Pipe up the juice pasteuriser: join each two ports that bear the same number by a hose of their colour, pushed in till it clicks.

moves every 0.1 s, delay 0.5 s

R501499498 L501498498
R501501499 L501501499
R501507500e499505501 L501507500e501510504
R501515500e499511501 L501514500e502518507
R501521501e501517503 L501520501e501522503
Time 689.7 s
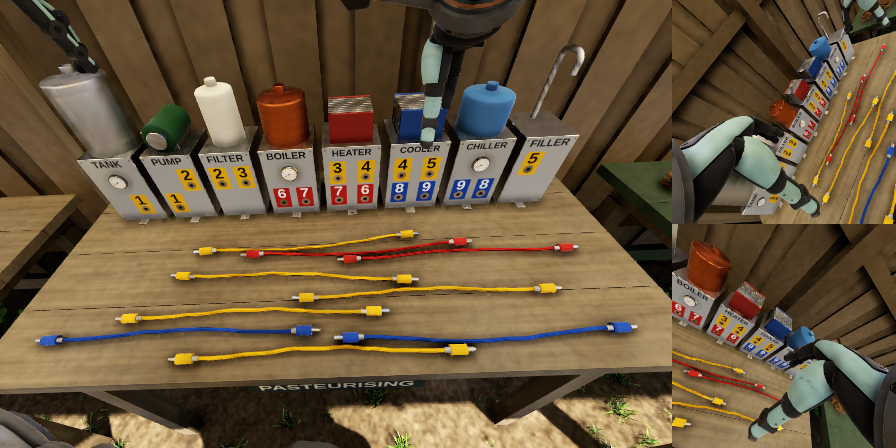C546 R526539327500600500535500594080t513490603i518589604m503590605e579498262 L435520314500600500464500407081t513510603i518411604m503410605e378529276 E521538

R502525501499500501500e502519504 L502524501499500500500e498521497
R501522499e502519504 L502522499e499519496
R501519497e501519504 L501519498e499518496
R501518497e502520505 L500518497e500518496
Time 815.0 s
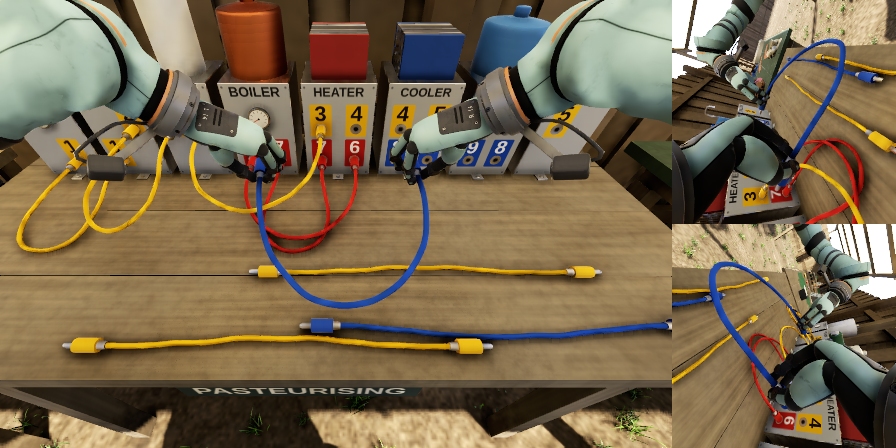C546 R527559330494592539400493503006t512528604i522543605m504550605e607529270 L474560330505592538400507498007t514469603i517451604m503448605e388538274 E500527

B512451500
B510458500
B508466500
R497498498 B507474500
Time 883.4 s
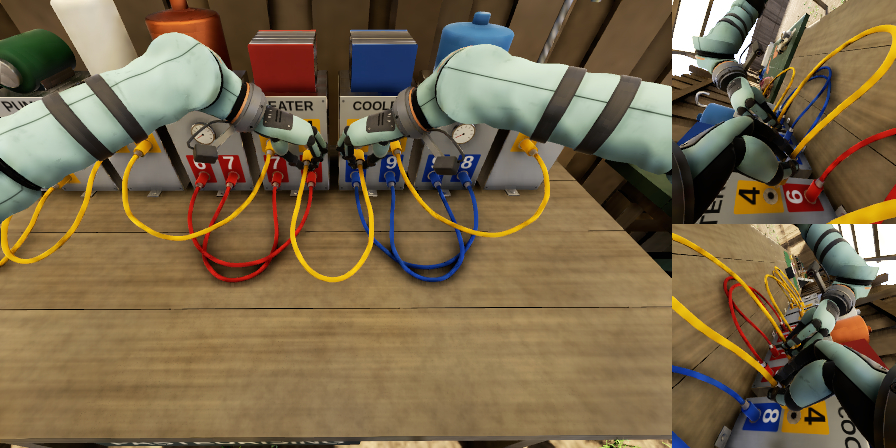C546 R510570353490591541402485511007t512528604i516545606m504550605e591534286 L487570353515593534401515503007t513469603i518451604m504447606e410544288 E500527

R500497505 L500498505
R500500505 L500499505500499500500
R501501506 L500499505
L500500504
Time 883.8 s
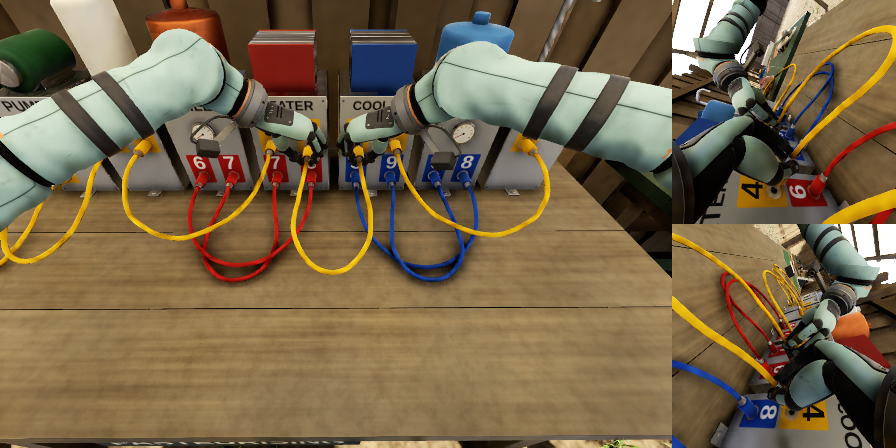C546 R510570356490591540402485511007t512528604i516545606m504550605e589534287 L487570356515593534401515503007t513469603i518451604m504447606e412544289 E500527

hold
R500501502
hold
L499499502
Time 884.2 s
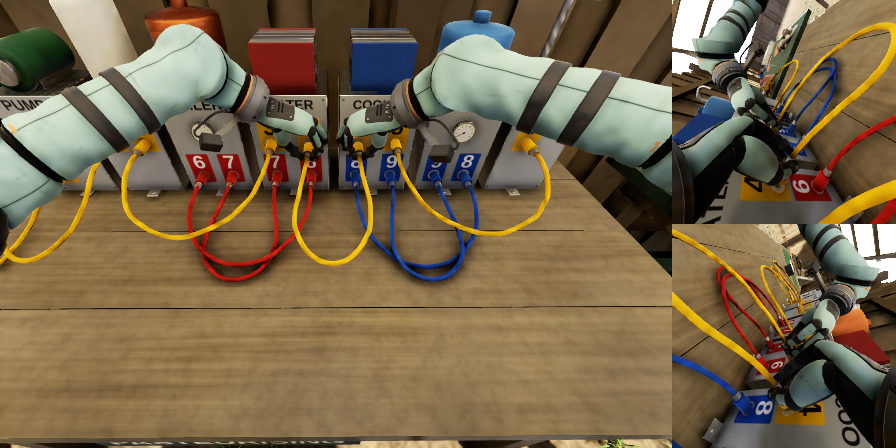C546 R510570360490591541402485511007t513528604i516545606m504550605e587536288 L487570360515593534401515503007t514469603i518450604m504447606e415545291 E500527

hold
hold
hold
R501499504t503523491i500484493m500492497 L499500505t500482493i499511496m500509497
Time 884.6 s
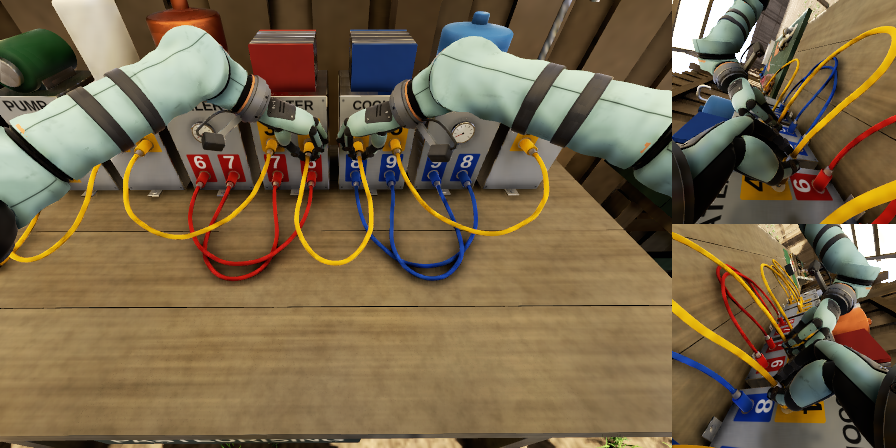C546 R510571361490591541402485511007t513527604i516545606m504550605e586536289 L488570360515593534401515503007t515469603i518450604m504447606e416545291 E500527

R501500507t503528487i499481490m500490496 L498500508t501477489i499515494m500511495
R501501508t504529487i499480490 L498501509t502476488
R502501510m500489496 L497501510t501476488i498516493m500512495
R503502512500500500500 L497502512
